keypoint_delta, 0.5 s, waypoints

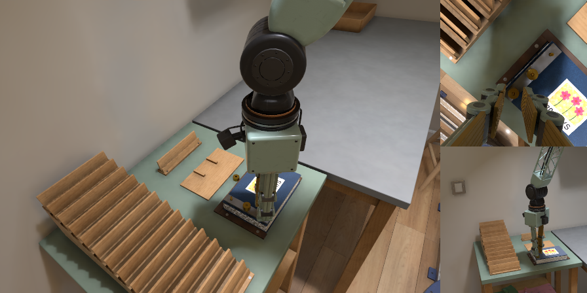R 61 494 362, 0 100 0, 0 0 100, 27. Base. Camera 574, -5 66 75, 100 7 0

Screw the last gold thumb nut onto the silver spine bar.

R477479539544495495499503484 B500500500
